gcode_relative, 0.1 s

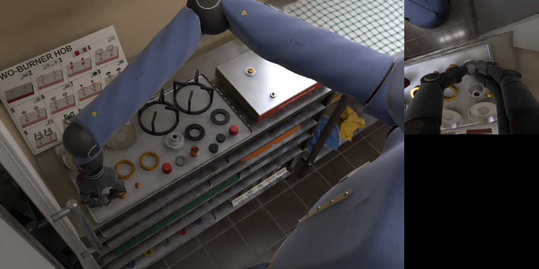R 667 282 59, 0 0 -100, 52 86 0, 14, tips 0 -19 176, 15 18 178, -15 18 178. Base. Camera 143 457 1229, 34 -40 -85, -71 -70 4

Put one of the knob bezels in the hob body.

G91 G1 X-0.1 Y-1.2 Z2.0 A0.0 B0.0 C0.0 S0.0
